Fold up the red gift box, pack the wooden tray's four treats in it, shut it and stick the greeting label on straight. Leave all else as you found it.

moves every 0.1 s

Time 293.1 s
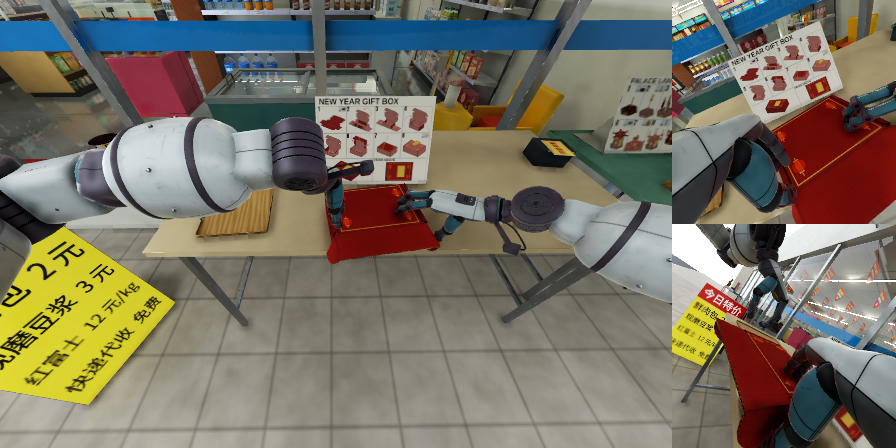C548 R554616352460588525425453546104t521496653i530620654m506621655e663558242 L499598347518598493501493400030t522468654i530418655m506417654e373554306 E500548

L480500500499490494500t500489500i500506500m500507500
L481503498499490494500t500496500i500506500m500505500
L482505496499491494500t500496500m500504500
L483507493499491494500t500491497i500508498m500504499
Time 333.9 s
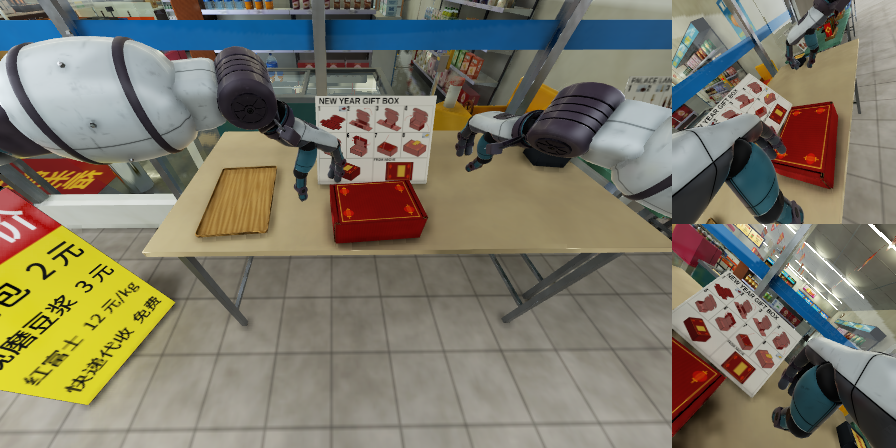C548 R585581379509594533488468594030t521533653i530583654m506583655e663542249 L488582357500600500429500429085t521495653i530390655m506389655e362530298 E500548

R557499523524513505500 L500499499
R550500523522512504500
R546502524521512504500e501509493
R538502521518511503500e500508498
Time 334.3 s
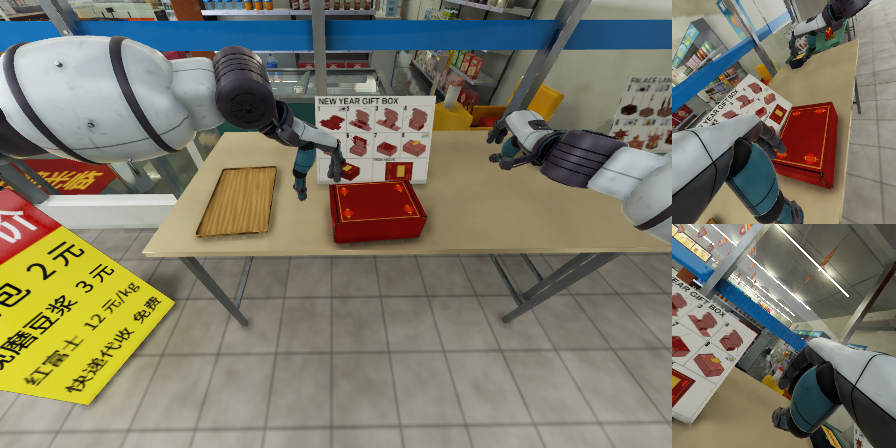C548 R611579392512577563510436576030t521533653i530583655m506583655e665546241 L488582357500600500429500429085t521495653i530390655m506389655e361530298 E500548

R521501511511506501500e499505501
hold
hold
hold
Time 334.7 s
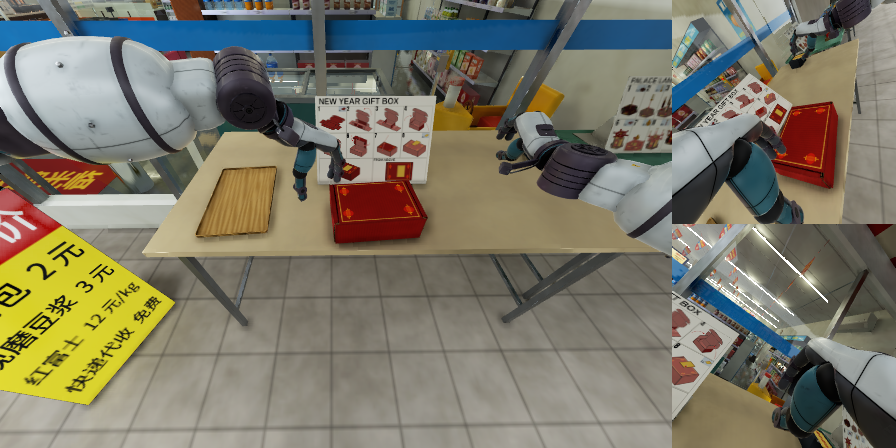C548 R617579395515571569515429569030t521533653i530583655m506583655e665547241 L488582357500600500429500429085t521495653i530390655m506389655e361530298 E500548

hold
hold
B500499500
B500496500
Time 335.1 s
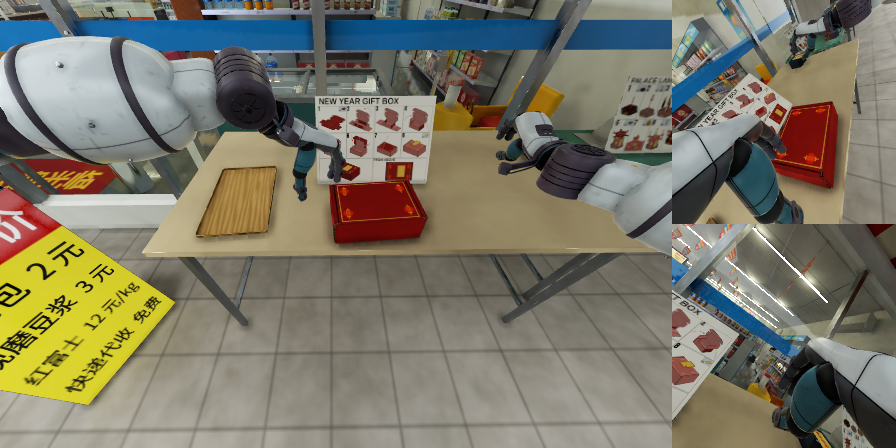C548 R617580395515571569515429569030t521533653i530583655m506583655e665547241 L488582357500600500429500429085t521495653i530390655m506389655e361530298 E500548

B500493500
B501489500
B501486500
B501483501
